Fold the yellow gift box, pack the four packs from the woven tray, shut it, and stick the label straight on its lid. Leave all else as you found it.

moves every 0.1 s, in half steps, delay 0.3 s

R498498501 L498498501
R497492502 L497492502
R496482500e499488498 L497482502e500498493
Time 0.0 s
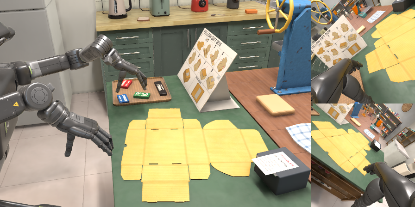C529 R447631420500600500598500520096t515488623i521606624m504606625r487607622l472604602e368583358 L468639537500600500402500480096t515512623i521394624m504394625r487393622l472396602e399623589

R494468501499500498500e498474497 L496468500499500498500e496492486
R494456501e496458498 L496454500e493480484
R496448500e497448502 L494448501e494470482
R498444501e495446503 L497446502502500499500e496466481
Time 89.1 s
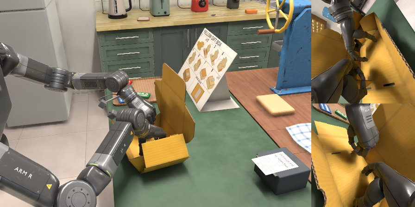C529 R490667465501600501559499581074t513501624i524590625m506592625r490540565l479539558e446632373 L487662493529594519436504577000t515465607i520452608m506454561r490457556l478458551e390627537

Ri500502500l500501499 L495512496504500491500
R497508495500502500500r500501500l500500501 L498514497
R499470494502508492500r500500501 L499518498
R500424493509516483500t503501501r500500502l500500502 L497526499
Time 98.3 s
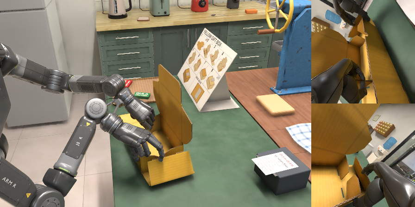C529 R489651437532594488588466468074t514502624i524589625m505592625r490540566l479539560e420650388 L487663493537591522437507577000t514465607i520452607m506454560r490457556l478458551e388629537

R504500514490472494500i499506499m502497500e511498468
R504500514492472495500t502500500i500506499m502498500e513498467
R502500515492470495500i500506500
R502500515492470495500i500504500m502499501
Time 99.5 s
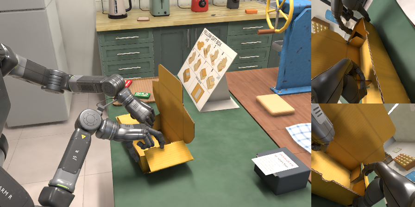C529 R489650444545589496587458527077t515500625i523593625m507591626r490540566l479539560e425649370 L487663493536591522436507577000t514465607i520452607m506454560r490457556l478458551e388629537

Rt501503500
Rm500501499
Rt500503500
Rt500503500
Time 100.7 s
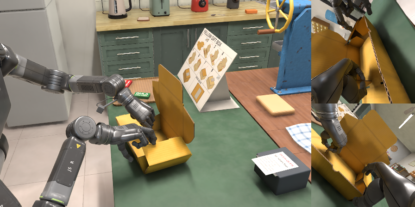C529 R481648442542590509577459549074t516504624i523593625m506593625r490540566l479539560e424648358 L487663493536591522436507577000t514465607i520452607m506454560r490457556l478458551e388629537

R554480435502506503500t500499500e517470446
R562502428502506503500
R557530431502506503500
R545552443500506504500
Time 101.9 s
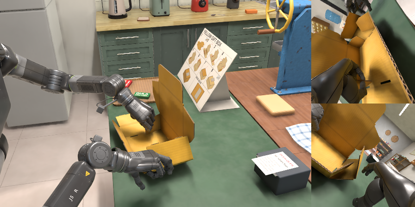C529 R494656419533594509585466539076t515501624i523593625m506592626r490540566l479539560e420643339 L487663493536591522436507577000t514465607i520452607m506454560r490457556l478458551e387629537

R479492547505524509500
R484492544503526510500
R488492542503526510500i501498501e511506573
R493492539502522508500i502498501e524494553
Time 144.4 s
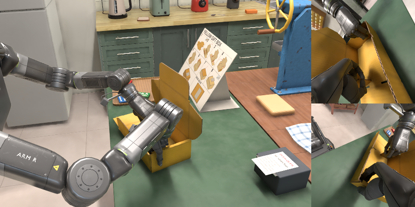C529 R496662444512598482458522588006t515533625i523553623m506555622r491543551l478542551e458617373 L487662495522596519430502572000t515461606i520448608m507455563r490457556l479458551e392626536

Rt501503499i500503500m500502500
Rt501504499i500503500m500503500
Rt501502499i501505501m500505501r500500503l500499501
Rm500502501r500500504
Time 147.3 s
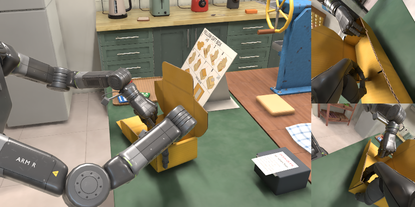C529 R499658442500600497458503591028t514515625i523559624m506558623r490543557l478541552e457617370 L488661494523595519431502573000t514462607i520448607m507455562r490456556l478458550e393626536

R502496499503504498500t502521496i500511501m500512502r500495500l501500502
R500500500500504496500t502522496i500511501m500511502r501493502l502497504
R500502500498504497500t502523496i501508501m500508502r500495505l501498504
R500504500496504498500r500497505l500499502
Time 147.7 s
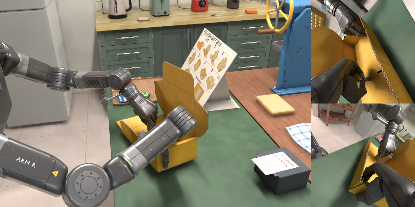C529 R499658442500600496458503591031t514516625i523562624m506562623r490542557l478541553e457617370 L488661494523595520431501573000t514462607i520448607m507455562r490456556l478458550e393626536

R500506500495504496500t502522495r500498504l500500502
R498506501495502496500t502520495r500497504l500500502
R498506501495502496500r500497504 Lt510475481i505520484
R497506499493502497500r500498504l500500502
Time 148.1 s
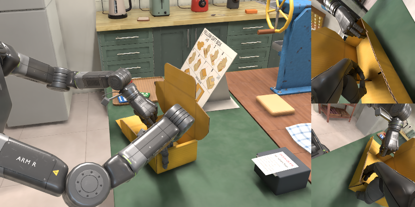C529 R499660442504600491459510591035t515521625i524572625m506572625r490539562l479539557e457617370 L488661494522595520431501573000t514462607i520448607m507455562r490456556l478458550e393626536

R497504499496502498500t502515495r500499504
Rr500500503
Rt502512496r500500503
Rt502510497r500500503
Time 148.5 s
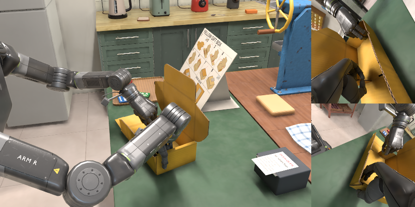C529 R499661442508599486459516590031t515526624i524572625m506572625r490538565l478539559e458617371 L488662494522596520431501572000t514462607i519448607m507455562r490457556l478458550e393626536

Rt501509498r500500502
Rt501508498
Rt502507498
Rt502506499
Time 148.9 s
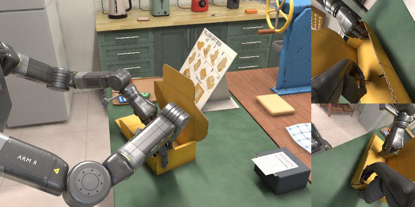C529 R499661442509599486460517590030t515527623i524572625m506572625r490540567l478539560e457617371 L488662494522596520431501572000t514462607i519448607m507455562r490457555l478458550e393626536

R499498498497502502500t502503499i500502500m501502500r500499500
R499496498489502502500t502502499
R501492497t501500500
R501486497t501499500r500500499
R501482497501500502500t501498500
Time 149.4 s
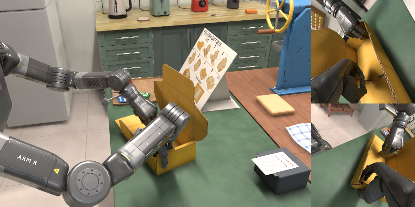C529 R499661442508599485460517590031t515527623i524572625m506572625r490540568l478539560e458617372 L488662494522595520431501572000t514462607i519448607m507455562r490457555l478458550e392626536

R500480496503498501500t501498500r500500498
R499480498503498501500t500497501
R497480499504498502500t499499501i500499500
R499486498512500505500
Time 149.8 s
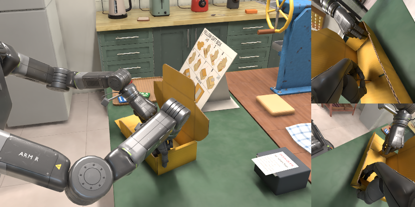C529 R500659441508598481460520589034t516525624i524574625m507574625r490540567l478539560e459615373 L488662495522596520431501572000t515462607i519448607m507455562r490457555l478458550e392626536

R501494495522500510500t499507499i499497500m499496499r500501499l501500499
R503500493529500513500t500506499r500501498l501501498
R503500493530500515500
R501500495523500512500t500506499i500497499m500495499r500500498
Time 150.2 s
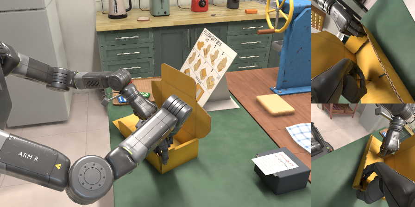C529 R500656442506599485459516590036t516523624i524573625m507575625r490540566l478539560e459614372 L488662495522596519431501572000t515461606i519448607m507455562r490457556l478458550e392626536

R499500498514500508500t500507499i500496499m500495499l500500499
R499500498509500504500t500507498m500495499r500500498l500500499
R497502499508500502500t500508498i500497500m500495499l500500499
R499502498507500503500t501509498i500496500m500494499l500500499
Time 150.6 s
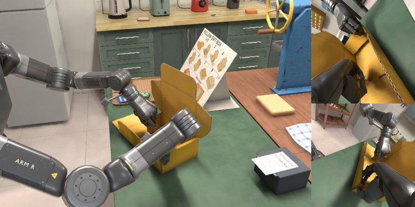C529 R500656441497600505458494591029t515527624i523570625m506572625r490541564l479540558e457618369 L488662495522596519431501572000t515461606i519448607m507455562r490457556l478458550e392626536

R499500498508500505500m500494498
R499500498508500505500t501509498i500496499m500493498r500501499l500500499
R499502498508500502500t500510498i499495499m500492498
R499502498508500502500t500511497i499495499m500492498
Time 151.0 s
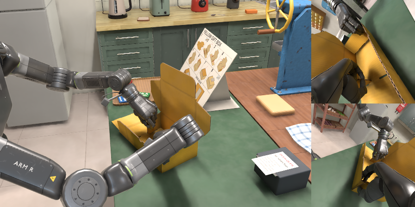C529 R500656441494599511459487590020t515532623i523566625m506568625r490540562l479540556e456619369 L488662495522596519430501572000t516462606i519448607m507455562r490457556l478458550e392626536

R499502498508500505500t501512497i499494499m500491498r500500499
R497502499505500504500t501513496i499493498m499490497
R498502501t501514496i499493498m499489496l500500499
Rt501516495i499492498m499488496r500500499
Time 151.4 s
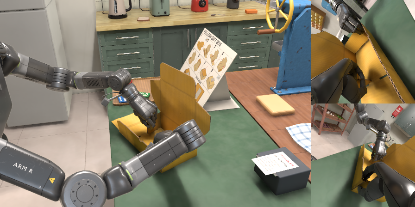C529 R500656441491598517459481589016t515534623i523564624m506567625r490541562l478540556e456620368 L488662495522596520430501572000t516462607i519448607m507455562r490457556l478458550e392626536

Rt502517494m500488495
Rt502517494i499491497m500487495l501501499
Rt502518493 L498504497
Rt502517494m499488495r500501499 L498512497
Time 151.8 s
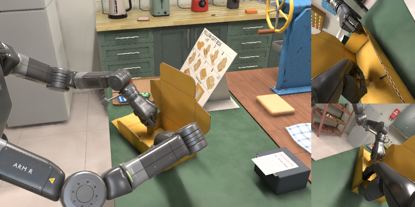C529 R500656441490598519459478589014t515535623i523562624m506566625r490541561l478540555e456620369 L488662495522596520430501572000t516462607i519448607m507455562r490457556l478458550e392626536

Rt501508498i500497499m499495498r500500499 L498520497
R499500498500496500500t500499500i500501500m500501500r500499500l500499501 L497526499
R500500500500494500500t500499500i500502500r500499501 L497528499t506476482i505520484
R503500501500494500500t500498500i500502500m500501500
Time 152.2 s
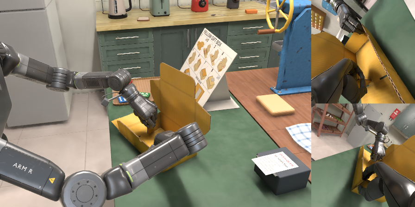C529 R500656441490598519459478589013t515535623i523562624m507565625r490541560l479541554e456620369 L488662495522595520430502572000t516462606i519448607m507455562r490457556l478458550e392626536

R509500504500496500500t500498500i500502500m500502500
R518500510t500497500i500504500m500503500
R525498515500498500500m500503499
R526498517500496500500i499502500
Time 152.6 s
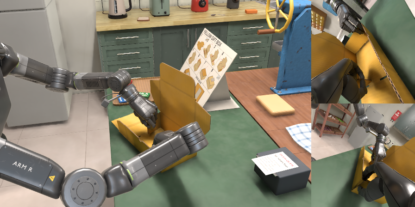C529 R500656441489598519456478587018t515533623i523564625m506568626r490541560l479540555e456619370 L488662494523595520430502572000t516462606i519448607m507455562r490457556l478458550e392627535

R525498518500496500500
R524500516t500497501i500502500m500499500r500500505l500499504
R517500513500498500500t500500502i501497501m500496501l500499505
R507500508499498498500t500501501i501497500
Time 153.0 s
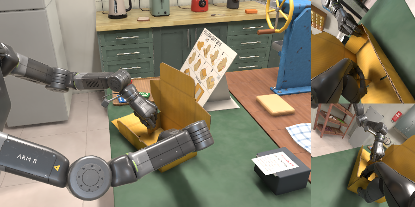C529 R504656443489598519454478586024t515530623i523568625m506571625r490541561l479540555e459614377 L488662494523595520430502572000t516462606i519448606m507455562r490457556l478458550e392627535

Rt500503500i501496500m500501500
Rt500505500i500495500m500502500
R502502499t500504500i500501500
R501502502498498501500t500501500i500499500m500498500
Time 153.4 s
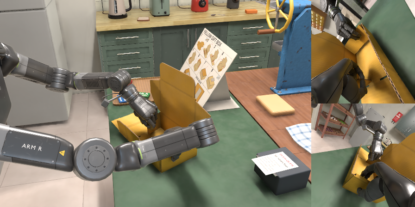C529 R507656446488598519452478585024t515530624i524567625m507569626r490541565l478539559e461609384 L488662494523595520430502572000t516462606i519448606m507455562r490457556l478458550e392627535

Rt502517494i499490497m499490497r500500499l501501498
Rt504532485i497481494m499482493r500500497
R499502503t506541477i497478491m499480490l501500497
R499500505499500498500m499484492r500500497l500500497
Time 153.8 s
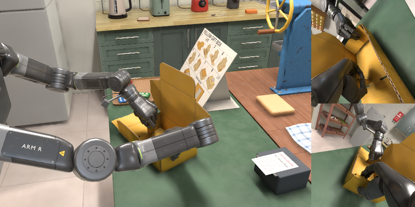C529 R507656446489598518452479585021t515532625i524567626m507570626r490541566l478539560e461609384 L488662494523595520430502572000t516462606i519448606m507455562r490457556l478458550e392627535

Rt506539478i497480492m499484493r499500497
R497500507l500500498
Rt506538478r500500497l501501498
Rm500484492l501501498
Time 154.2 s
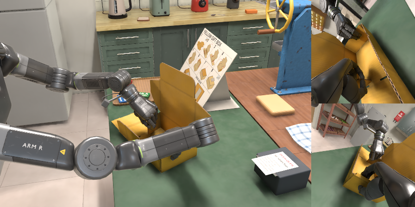C529 R507657446489598517451480585011t515537623i524561624m506563623r490541563l479539557e461609384 L488662494523595520430502572000t516462606i519448606m507455562r490457556l478458550e392627535

hold
Rr500501497l500500498
hold
L494520501
Rr499501499l500501499 L494512501
L495504499
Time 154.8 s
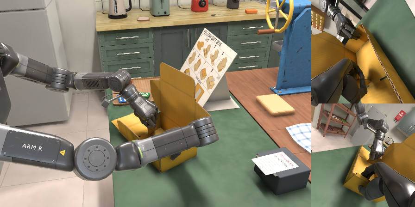C529 R507657446489598516451480585010t514537623i523561625m505563624r490541558l479540553e461609384 L488662494523595520430502572000t516462606i519448606m507455562r490457556l478458550e392627535

L496496498
R495500503 L496494498
R488500500500504500500 L496494498500504500500
R479500496500508500500 L493494497500510500500
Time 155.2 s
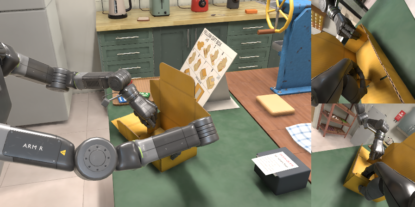C529 R507657446489598516451480585010t514537623i523561625m505563624r490542556l478541551e461609384 L488662495522595520430501572000t516462606i519448607m507455562r490457556l478458550e392626536

R470500492502512499500 L492496498500514500500
R463500492501516502500e479546438 L490498499500516500500
R457500491501518502500e476544435 L491498501500518500500
R454500493500520500500 L491498501500520500500
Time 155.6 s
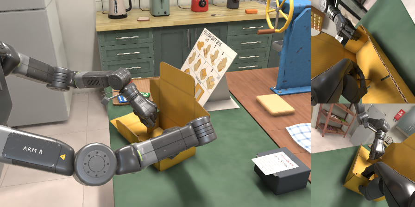C529 R506657447490598516453481586010t514538623i523561625m505563624r490542556l478541551e460612381 L487662495522596519432501574000t516462606i519448607m507455562r490457556l478458550e392626536

R455500494500520500500 L491498501499520498500
R457500495501518502500 L491500501500518500500
R462500495503516501500 L491500501500516500500
R470500497502514499500 L495498499500514500500
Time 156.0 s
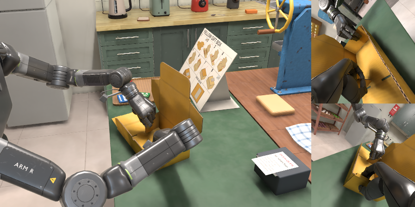C529 R498657445492598518464481591010t514538623i523561625m505563624r490542556l478541551e455622367 L486661495524596516442501582000t516462606i519448607m507455562r490457556l478458550e392624538

R478500499500510500500 L495498499502510499500
R487500498
L498500497500502500500
Rt506536479i497480491r500501499 L499500498
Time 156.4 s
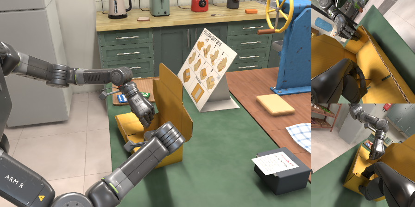C529 R491657444494598519476480595010t514538623i523561625m505563624r490542556l478541551e449627359 L484661496526596513452501588000t516462606i519448607m507455562r490457556l478458550e391623539

hold
hold
R500502500499498498500
R500504500497498499500t505530484i499483493m500487494l500501500
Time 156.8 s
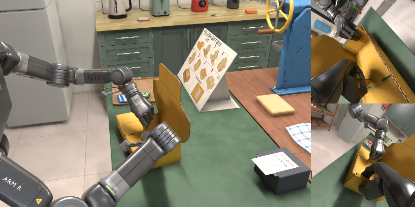C529 R489657444494598519477480595010t514538623i522561625m505563624r490543556l478541551e448628358 L484661496526596513454501589000t516462606i519448607m507455562r490457556l478458550e391623539

R500508500495498499500t504523490i500487495m500491496
R499512498495500499500t503518493i500490497m500493498
R498516497493500500500t502514495i499491498m500495499
R498520497492500498500t501512496i499493498m500496499
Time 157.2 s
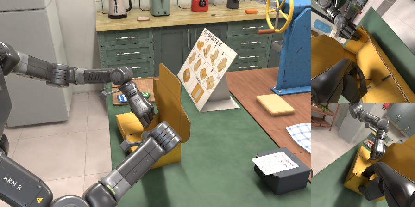C529 R489657444494598518476481595010t514538623i523562625m505564624r490543556l478542551e449628358 L484661496526596513454501589000t516462606i519448607m507455562r490457556l478458550e391623539

R498524497492500498500t501510497
R497528495490500499500t502510497i499494499
R498532492t502510497i499495499m500497499
R498536492491498501500t502509497
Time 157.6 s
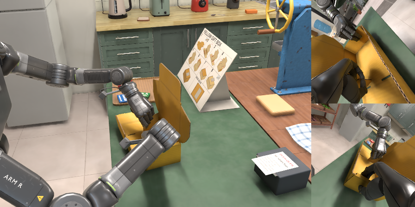C529 R489657444496599515476485596011t514537623i524562625m506564624r490543555l478542551e449627359 L484661496526596513454501589000t516462606i519448607m507455562r490457556l478458550e392623539

hold
Rt501508498r500500501
Ri499495499
Rm500497500
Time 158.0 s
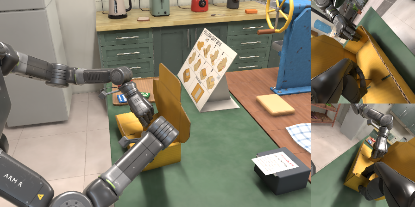C529 R489657444498599512475488596012t515537623i524563625m506565624r490543555l478542551e450626359 L484661496527596513454501589000t516462607i519448607m507455562r490457556l478458550e392623539

R502500499500500500500t501507498
hold
hold
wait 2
R497498499500500500500
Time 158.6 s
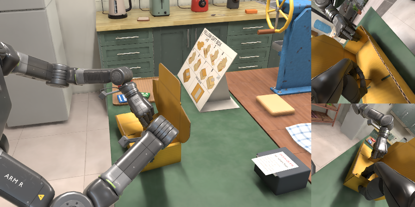C529 R490657444499599512475488596013t515536623i523563625m506565625r490543556l478542551e450626359 L484662496526596512454501589000t516462607i519448607m507455562r490457556l478458550e391623539

hold
hold
hold
R499498498
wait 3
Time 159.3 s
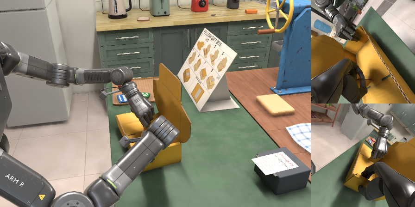C529 R490657444498599512475488596013t515536623i523563626m506565625r490543556l478542551e450626359 L484661496526596513454501589000t516462607i519448607m507455562r490457556l478458550e391623539

R495518496496500500500i500496499
R494534494490500503500t500503499i500498499m500499499
R493536492488500503500t500499500i500501500m500501500
R493536492489500502500t500499500i500502500
R495536491488500503500t500498500i500503500m500502500
R495536491485502502500t500498500i500503500m500503500
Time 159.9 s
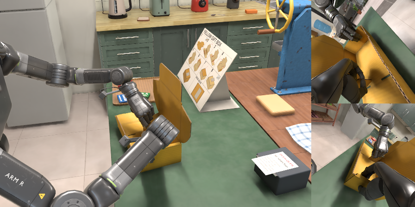C529 R490658444499599510475490596013t514535623i524563625m506564624r490544555l478542551e450626360 L484661496526596513454501589000t516462607i519448607m507455562r490457556l478458550e391623539

R495536491483502503500t501497500i500503500m500504500
R495536491483500503500r500500502
hold
Rm500499500
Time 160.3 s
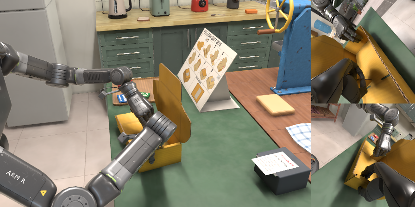C529 R490659444502600504476497597020t514532623i524566625m506568624r490543554l478542551e451625361 L484661496526596512454501589000t516462607i519448607m507455562r490457556l478458550e391623539

Rm500498500r500500504
Rt500503499m500497500
Rr500500505
Rr499500504
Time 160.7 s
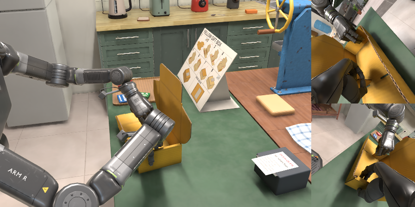C529 R489660444502600499475502597025t515529624i524568625m506569624r490543553l478542551e452624362 L484661496526596512454501589000t516462606i519448607m507455562r490457556l478458550e391623539

Rt500503500m500498500
Rt500504500m500498500r499500505
Rt501498501i500496500m500501501r500498514l501497509
R499528487494502506500t501497500i500495500r500498513
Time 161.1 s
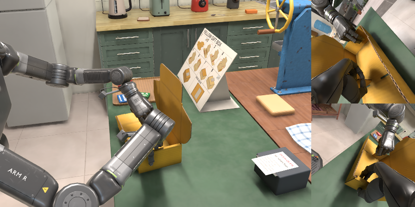C529 R489660444503600499475502597024t514529623i524568625m506568625r490543553l478542551e452624362 L484661496527596512454501589000t516462607i519448607m507455562r490457556l478458550e392623539

Ri500495500r500498512
R501532486491500505500t500498500i500497500m500501500
Rt500507499i499497499m500496499r500499508l501500500
R502534485490500506500t501516496i499493497m500492497r500500506l501500497
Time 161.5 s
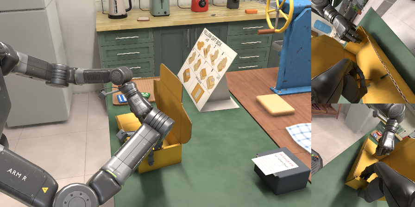C529 R489659444503600498475503597024t515527624i524565626m506568626r490541557l478539559e452624362 L484661496527596512454501589000t516462607i519448607m507455562r490457556l478458550e392623539

Rt502523493i498489496m500488496r500501503
Ri499491497m500492497r500501501
R501532486t502519494i499491498m499493498r500501501l501501497
Rr500500501
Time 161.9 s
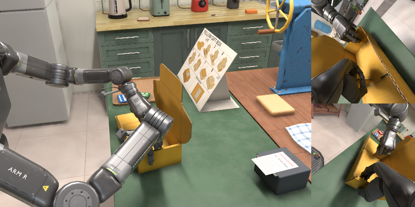C529 R489659444505600495474506596015t515532623i524562625m506564624r490541557l479539558e453624363 L484661496527596512454501589000t516462606i519448607m507455562r490457556l478458550e391623539

hold
Rt502519493r500500501l500500498
hold
hold
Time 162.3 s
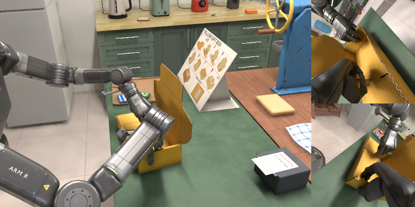C529 R489660443504600494474507596013t515533623i524560625m506562624r490544555l479540555e453623363 L484661496527596512454501589000t516462606i519448607m507455562r490457556l478458550e392623539

R500526488499502505500m500495498l500501498
R500522488501502506500t503525490i498490496m500492496
R500518488504502507500t503526489i498489496m500491496l500501498
R500514488t503528488i498488495m500490496l500501499
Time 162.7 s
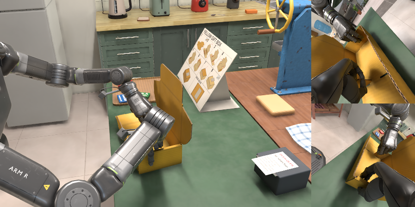C529 R489660443503600493474507596013t515532623i524559624m505561623r490544555l479540553e453623363 L484661496527596512454501589000t516462606i519448607m507455562r490457556l478458550e392623539

hold
R499514491501504506500
Rt504528488i499491497
Rt504529488
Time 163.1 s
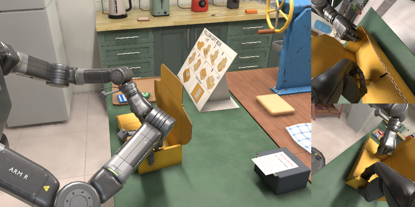C529 R489659443503600495474506596010t515533623i523557624m506558623r490544555l478541551e453623362 L484661496527596512454501589000t516462606i519448607m507455562r490457556l478458550e392623539

hold
hold
Rr500499500
hold
